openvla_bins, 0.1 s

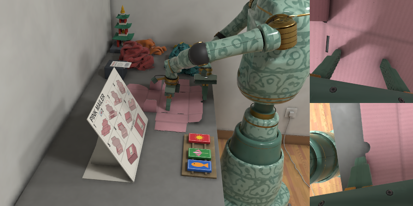R 256 -28 1715, -2 99 17, -100 -2 1, 0. L 69 4 1671, -8 86 51, 12 -50 86, 78. Base. Camera 1659, 2 -86 -50

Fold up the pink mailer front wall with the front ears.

126 124 126 128 130 129 0 128 128 128 128 128 128 181 128 128 128
